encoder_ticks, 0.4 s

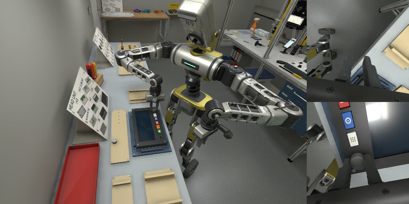R joints 81 36 -100 131 -106 83 42, 286 -94 935, 0 0 -100, 82 -58 0, 26. L joints 88 69 -85 118 91 -93 -52, 379 290 1032, 0 0 -100, 98 -20 0, 21. Torso joints 472. Base. Camera 877 424 1645, -57 -51 -64, -70 72 5
2971,2456,906,3536,846,2992,2524,26,3053,2833,1081,3389,3084,986,1451,21,472,0,0,2048

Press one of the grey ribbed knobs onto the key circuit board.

2967,2453,885,3528,829,2975,2524,0,3053,2833,1081,3388,3084,985,1451,21,472,0,0,2048
